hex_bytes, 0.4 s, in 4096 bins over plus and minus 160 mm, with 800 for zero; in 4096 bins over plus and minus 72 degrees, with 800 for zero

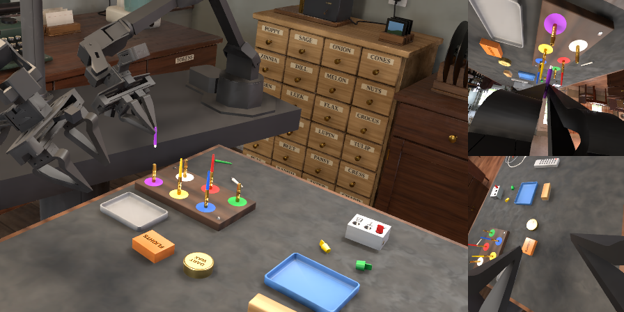R -163 396 747, 64 77 1, -17 15 -97, 66. L -117 461 1081, 71 58 -40, 53 -6 84, 3. Camera 597, 4 42 90, 100 -10 0

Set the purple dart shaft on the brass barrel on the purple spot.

8008008008008008000008E87AB7FA8167DB79DFFF
